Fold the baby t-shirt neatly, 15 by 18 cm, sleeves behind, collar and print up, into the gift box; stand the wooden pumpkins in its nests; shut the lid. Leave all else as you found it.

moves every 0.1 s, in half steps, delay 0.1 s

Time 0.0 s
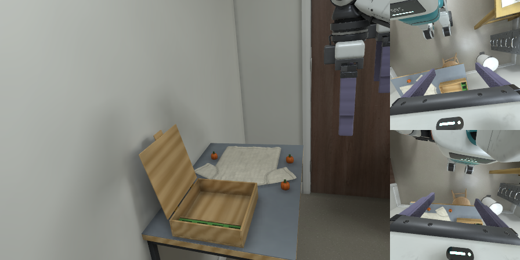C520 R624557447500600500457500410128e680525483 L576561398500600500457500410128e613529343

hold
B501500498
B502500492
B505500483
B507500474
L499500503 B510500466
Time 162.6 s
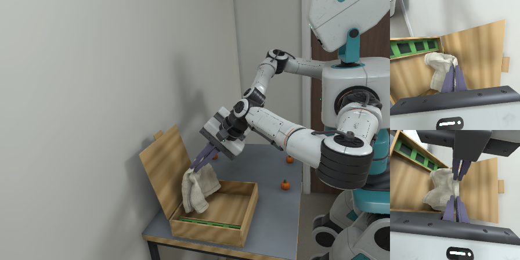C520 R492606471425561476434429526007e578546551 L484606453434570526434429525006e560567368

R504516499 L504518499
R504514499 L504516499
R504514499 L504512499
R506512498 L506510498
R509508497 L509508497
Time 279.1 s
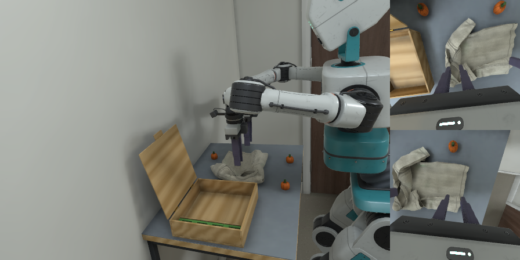C520 R544634551497600501536500593036e600568602 L526633504500600501536499593026e528547430

R497516510499502498500 L518510502
R496518508499500498500 L513512501
R496520508499500498500 L511514500
R498520507 L509514501
R500522506499500498500 L509514501
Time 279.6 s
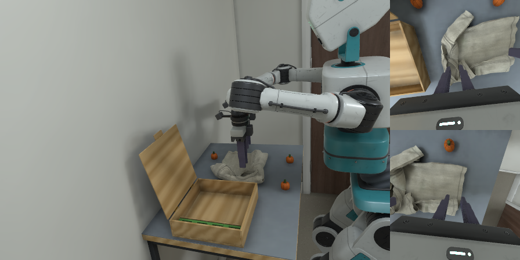C520 R543639554499600500536500593036e600570602 L531636504500600501536499593026e528547432

R500524504 L509516501
R499524503 L506518500
R498522501 L504516500
R498514501 L503510501
hold
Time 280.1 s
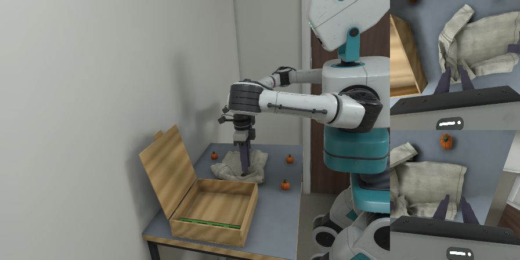C520 R542645555500600500536500593036e600574602 L533641504500600501536499593026e527549433

hold
hold
R500504500 L501508497498498501500
R500508500498500501500 L501518497
R498510501 L501520497
R498508501 L499518498
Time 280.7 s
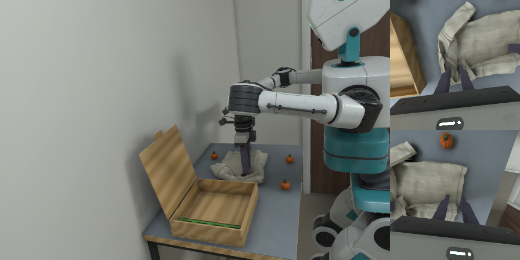C520 R542647555500600500536500593036e601574602 L533643504500600500535500594026e527550434

R500510500 L499518498
R500510500 L499514498
R498510501 L500508500500500500497
R500508500 L500506500500500500508
R500506500
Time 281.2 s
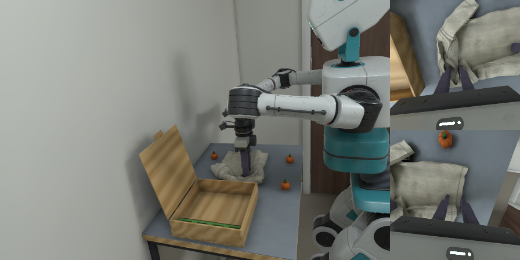C520 R542650555500600499536501593036e601576602 L533647504500600500535500594026e526552434

hold
hold
L500500500500500500497
hold
hold
hold
